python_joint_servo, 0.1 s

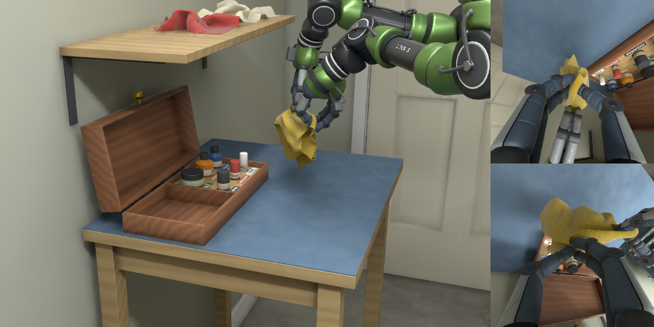R joints -19 -12 116 -26 -88 -98, 419 -119 203, 8 28 -96, -49 85 21, 0, tips 0 -4 142, 12 8 146, -12 8 145. L joints -50 -20 114 -39 -64 -81, 360 -34 191, 25 -43 -87, 87 50 0, 0, tips 0 8 146, 12 -4 147, -12 -5 148. Torso joints 839. Base. Camera 92 1270 559, 30 -90 -33, -95 -31 0
right.servo_j([-0.335, -0.203, 2.017, -0.451, -1.540, -1.714])
right.gripper.move(0.000)
right.move_thumb(0.000, -0.004, 0.142)
right.move_index(0.012, 0.008, 0.146)
right.move_middle(-0.012, 0.008, 0.145)
left.servo_j([-0.872, -0.346, 1.995, -0.680, -1.117, -1.418])
left.gripper.move(0.000)
left.move_thumb(0.000, 0.008, 0.146)
left.move_index(0.012, -0.004, 0.147)
left.move_middle(-0.012, -0.005, 0.148)
torso.move(0.839)
base.move(0.000, 0.000, 0.000)

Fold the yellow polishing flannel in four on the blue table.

right.servo_j([-0.335, -0.203, 2.017, -0.454, -1.539, -1.713])
right.move_thumb(0.000, 0.015, 0.130)
right.move_index(0.012, -0.012, 0.136)
right.move_middle(-0.012, -0.010, 0.136)
left.servo_j([-0.871, -0.349, 1.997, -0.681, -1.115, -1.416])
left.move_thumb(0.000, -0.010, 0.136)
left.move_index(0.012, 0.010, 0.140)
left.move_middle(-0.012, 0.011, 0.140)
